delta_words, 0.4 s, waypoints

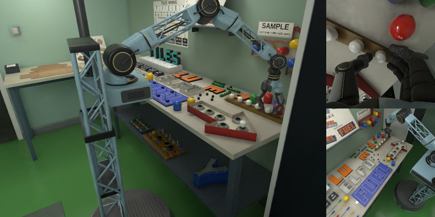R 591 573 1202, 0 100 0, 82 0 -57, 42, tips 0 -34 176, 30 31 178, 0 32 178, -30 31 178. Camera 630, -2 42 91, 100 4 0

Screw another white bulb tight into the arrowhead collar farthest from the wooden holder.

R right 0 close 11t500505500i500497500m500494500r500495500
